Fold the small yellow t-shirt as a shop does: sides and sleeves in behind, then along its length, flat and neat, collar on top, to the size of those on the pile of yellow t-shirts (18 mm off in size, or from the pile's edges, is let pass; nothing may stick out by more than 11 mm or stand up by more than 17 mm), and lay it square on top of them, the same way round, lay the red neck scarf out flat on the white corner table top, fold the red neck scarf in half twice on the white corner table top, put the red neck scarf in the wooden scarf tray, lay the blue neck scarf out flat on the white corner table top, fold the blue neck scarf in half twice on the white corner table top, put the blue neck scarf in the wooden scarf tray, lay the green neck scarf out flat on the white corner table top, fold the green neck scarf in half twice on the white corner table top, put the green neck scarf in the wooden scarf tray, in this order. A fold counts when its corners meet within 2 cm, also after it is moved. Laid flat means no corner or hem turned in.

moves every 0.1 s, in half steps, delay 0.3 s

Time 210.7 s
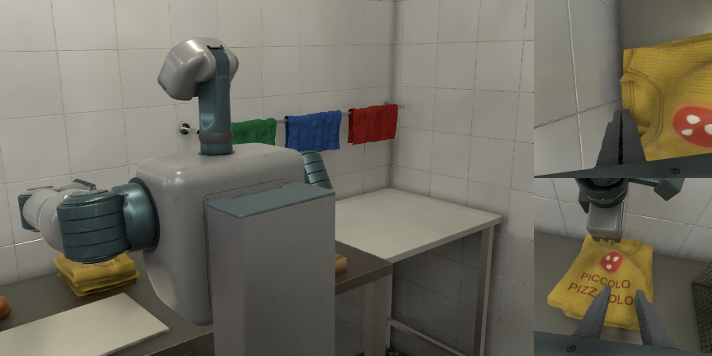C512 R374637636451565558576500565040e484606632 L337646670473584546558553438002e364576554

R444498459504486506500
R445500462504486506500e466502483
R449502466504486506500e471500484
R460506473504488506500e481500490
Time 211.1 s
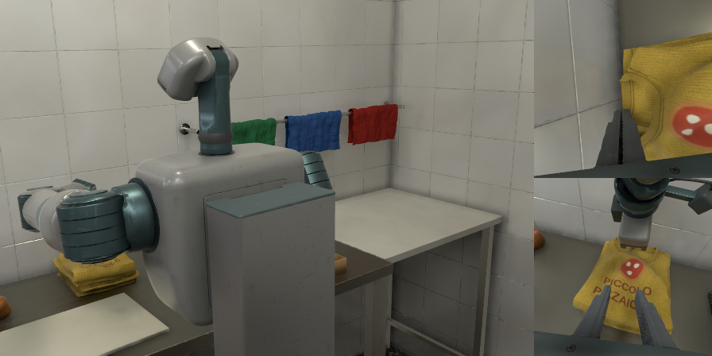C512 R366635629445562556571500570040e478606630 L337646670473584546558553438002e364576554

R476516482
R489526489502494502500
R498536494
R500540496
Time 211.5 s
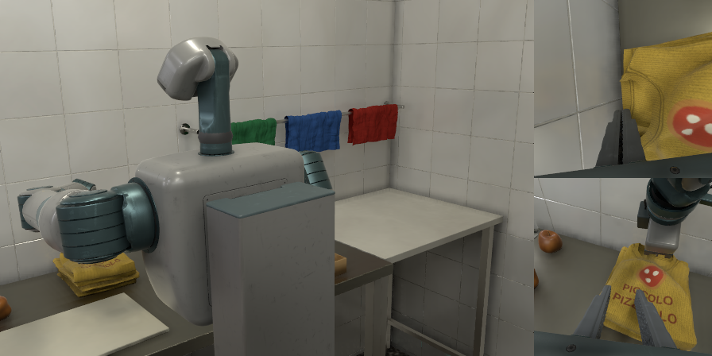C512 R358636624440559553566500575040e474606627 L337646670473584546558553438002e364576554

R502540498
R502536498
R502530498
R502524498
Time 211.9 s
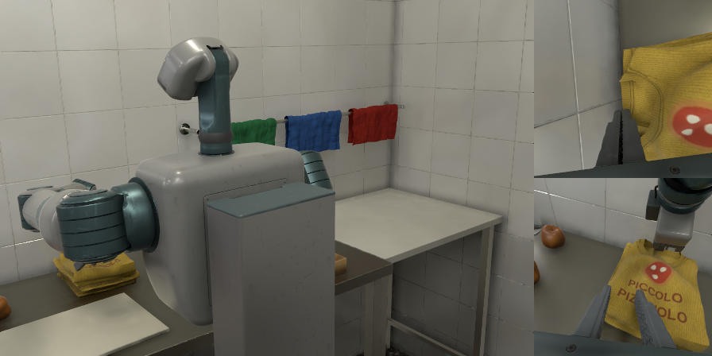C512 R357642623438559552565500576040e474609626 L337646670473584546558553438002e364576554

hold
R500506498
hold
hold
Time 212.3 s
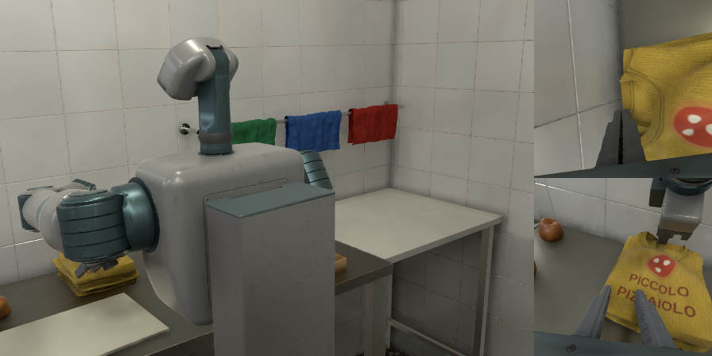C512 R357647623438559552565500576040e475612625 L337646670473584546558553438002e364576554

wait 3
R502500500
hold
hold
R502498500 L500494498500500500512
L498494500500500500516
L498492500
L500492500
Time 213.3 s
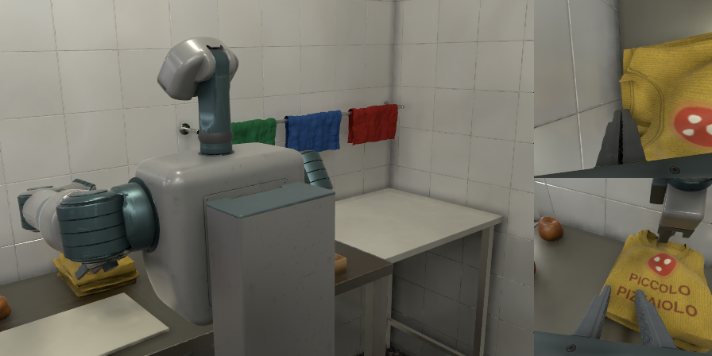C512 R357648623438559552565500576040e475612624 L337646670473584546558553438002e364576554

hold
R502496498
R502488498 L503490494
R502476498e495486506 L505484490
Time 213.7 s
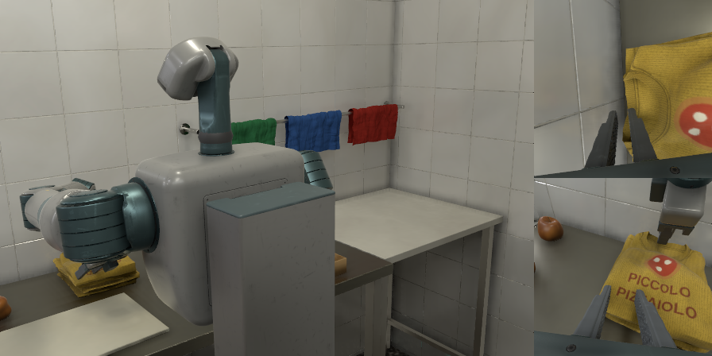C512 R357648624438559552565500576040e475612624 L337646670473585546558552438018e365575555

R500464498e491478509 L507474485
R502456498e491474511 L508468481502500500503
R504454498498502498500 L510462479
R510452499496504496500 L512458479500500500504
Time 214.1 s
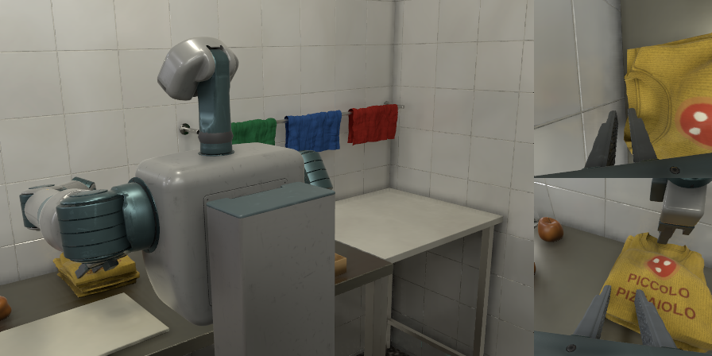C512 R357647624438559552565500576040e475612625 L337645670473584546558553438018e365575554

R518452498493506493500 L512454479
R528454500491508491500 L514452479500500500503
R540456503491510491500 L512454479
R549460504491510491500 L512454479
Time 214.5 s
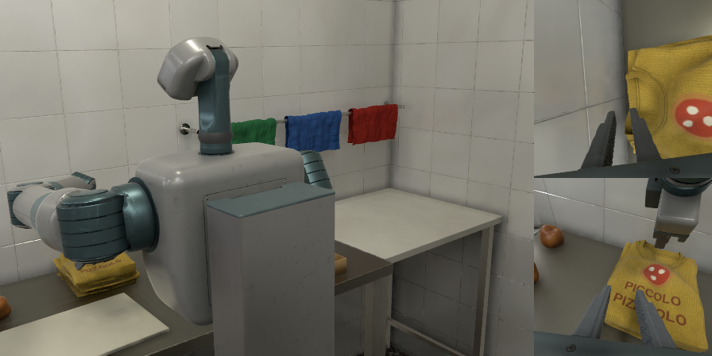C512 R358640624439560552565500576040e474608627 L338639668473584547558553439023e359572551

R554466503491510491500 L512456481
R557472505491508491500e516478519 L511460483500500500504
R553476506493506493500 L511466485
R547480506495506492500 L509472487
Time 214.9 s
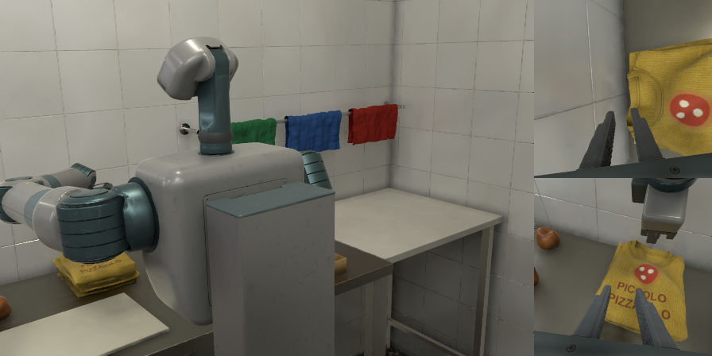C512 R363633624445565552569500573040e474604628 L340632665473584547558553439026e355568548

R530488503 L505480490
R518494500
hold
hold
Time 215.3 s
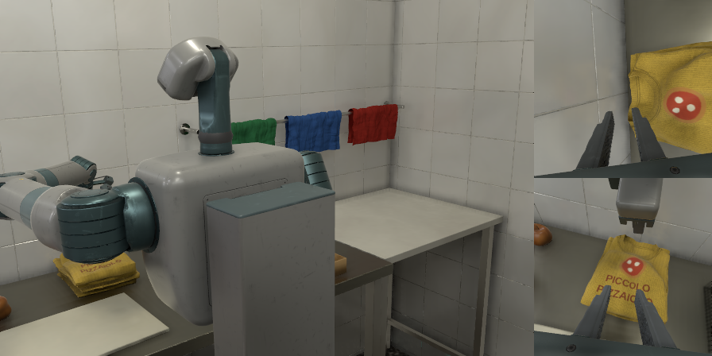C512 R371629625450570551571500570040e477601632 L341627663472584547558553439030e352565546

L502498498
hold
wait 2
L502498500
hold
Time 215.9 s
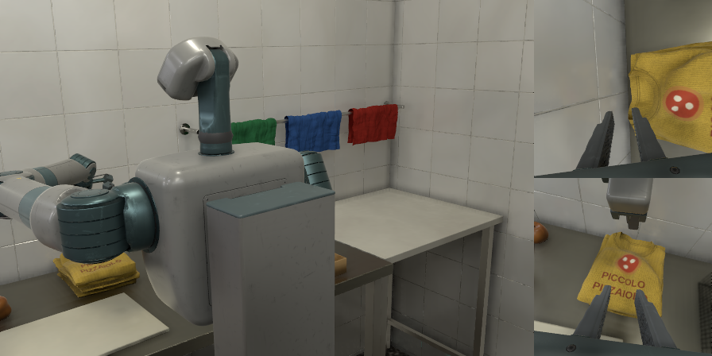C512 R373628626451571551572499569040e477600632 L341626662473584547558553439030e352564545

L504498500
hold
hold
hold
R498498504500496498500 L500498496498504502500
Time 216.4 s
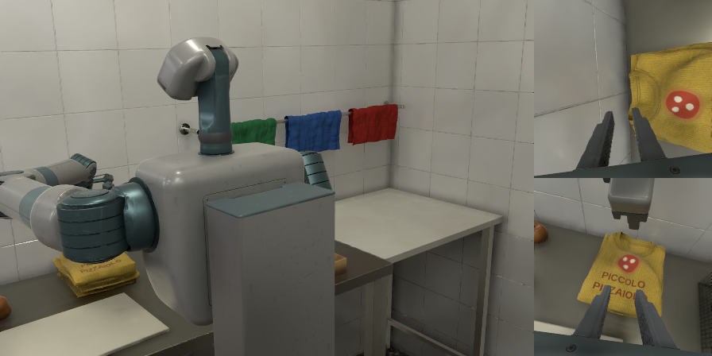C512 R373628626451571551572499569040e477600632 L341626662473584547558553439030e352564546

R497500510501490494500 L498500496496510504500
R494500519505486492500 L494500495497516508500
R494500523507482487500 L494502495495522510500e500496500
R492500527507478485500 L491502493495524512500
R491498531507474483497 L491502493493528513500
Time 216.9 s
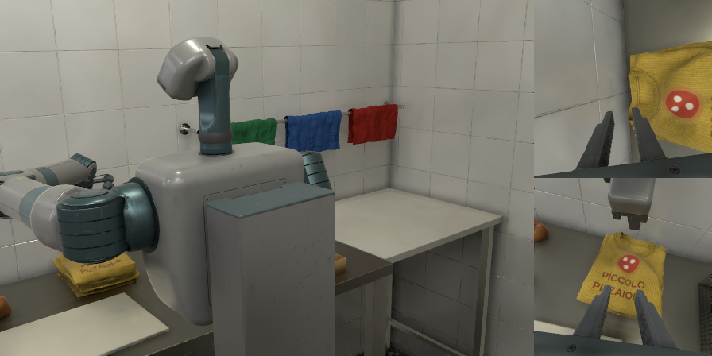C512 R373629626451571551571499570040e478600632 L341626662473584546557553437030e352564546

R491500535509472483500 L491502491493530515500
R491500539509472483500 L491504491493532515500
R489500541510470481500 L489504491493534517500
R488502543510468479500 L487504491491536517500
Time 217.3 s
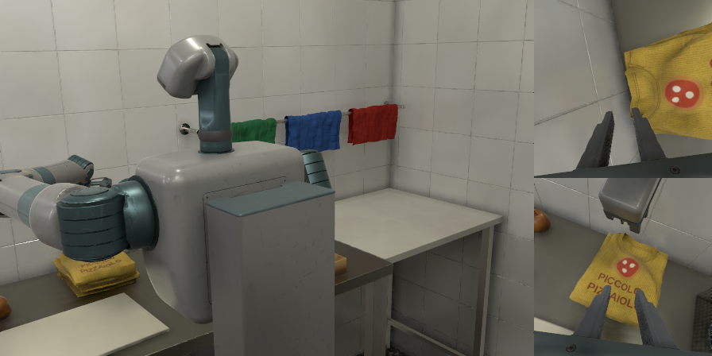C512 R372629631451573548562491578037e479596635 L340626662473584547545554429030e351563544

R488502543510466479500 L487504489491538517500
R488502545510466477497 L487504489492540519500
R488500547512464477500 L489504489492542519500
R486500549512464477500 L489504489490542519497
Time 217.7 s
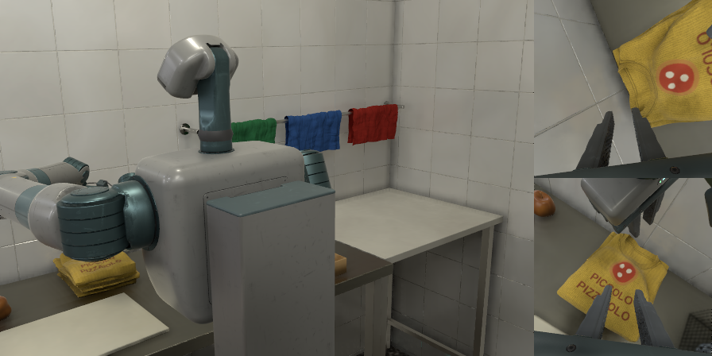C512 R370629637452576544547481586037e481590637 L338627661475584549526554420030e349563542

R488500549512462477500 L487504489490542519500
R488502549512462475500 L487504489490542519500
R488500549512462475500 L487504489492542521500
R486500549512464477497 L487506489492542521500
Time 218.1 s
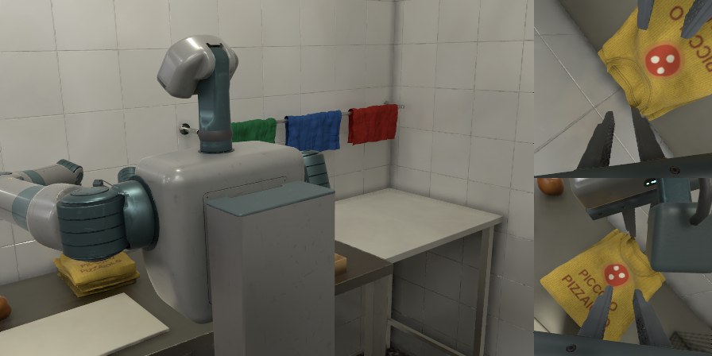C512 R367630645454580539526470592034e481584639 L336629659478584550501551414027e347564540

R488502549512464477500 L487506487492540519500
R488500549512464477500 L485506487490540519500
R490500547512466477500 L485504489490540519500
R490500545512466479500 L487504489492538519500
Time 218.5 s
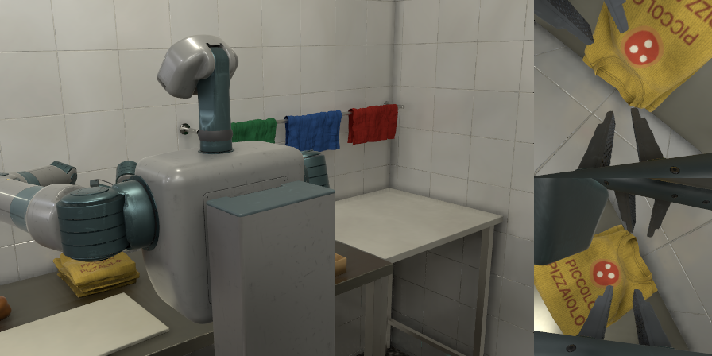C512 R365631654457583535502462593031e479578640 L333630658480584550475545414027e345564539

R492502543510468479500 L489504489491538517500e502500504
R492500543510468479497e461476485 L491504489491536517500
R491498539510470481497 L491502491493534515500
R493498537511472483500 L491502491493530515500
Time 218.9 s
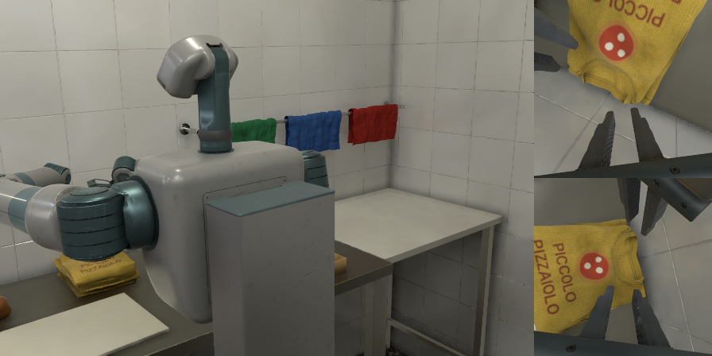C512 R363631662462587532479458588031e474574639 L331631657482585550452537420027e344564538

R493498535509476485500 L491502491493528513500
R495500531507478485500 L493502493493526513500
R496500526507482487500 L493500493495522510500
R498500520507484489500 L496500494497518508500
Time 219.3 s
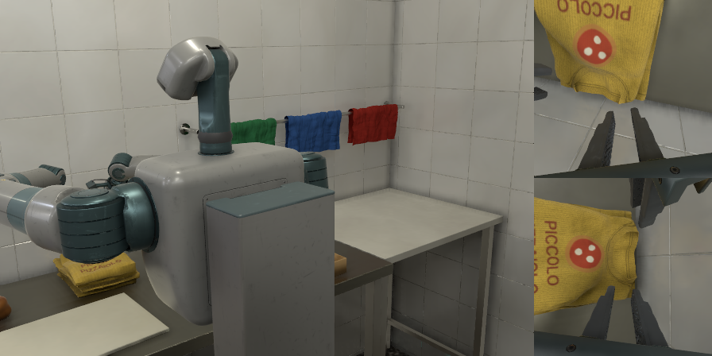C512 R361632669466589531459457580028e469570637 L329632656485586549435529430027e344563537

R499498514 L498500494499512506500
R501496506502494496500
hold
hold
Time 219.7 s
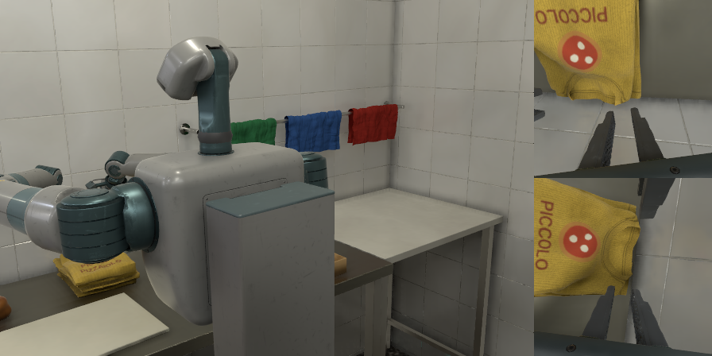C512 R360632673469590530447457574028e465569635 L327633655486586548425522438027e344564537

R502498498
hold
R500498500500502502500 L502500496
R496500502498506502500 L502506496
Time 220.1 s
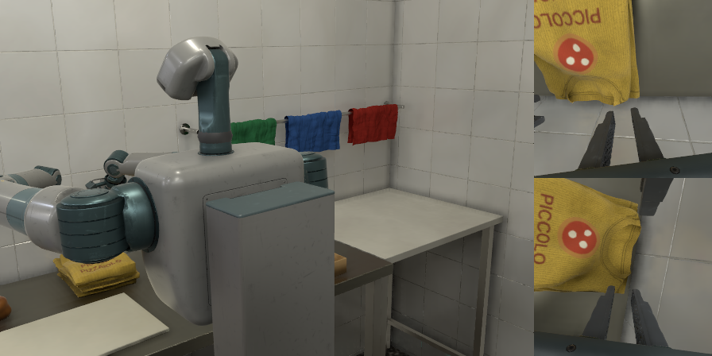C512 R360632674470591530444458572028e464568634 L327633655486586549423521440027e343564537

R492502505496510504500 L502512496
R488504505494516504500 L500518496
R487510507494520504500 L500524498
R485514507493522507500 L500526498
R486522505493522507500 L500528498
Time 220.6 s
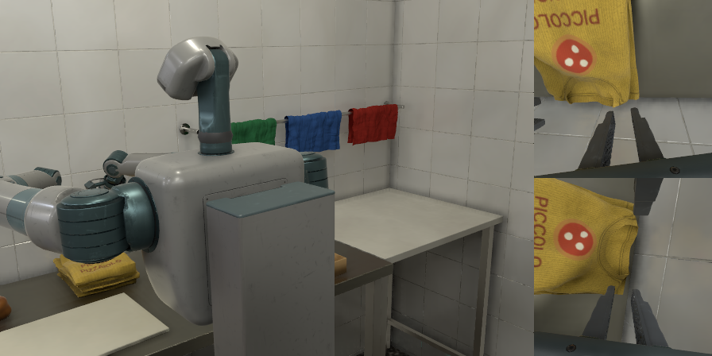C512 R359633675470591530447458574028e462569633 L327634654486586549423521440027e343565536

R488528505493524507500 L500530496
R490532503493526507500 L502532496
R494536502493526509500 L504532496
R498538500493522507500 L504530498
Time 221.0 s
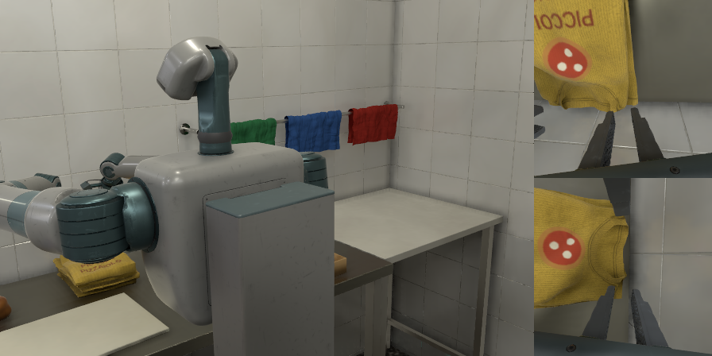C512 R356635677471591529458460582028e458570630 L326639654486586549423521440027e344567537

R500540500495516506500 L504528498
R502542498 L504524498
R504542498 L502522498
R504532498 L502514498
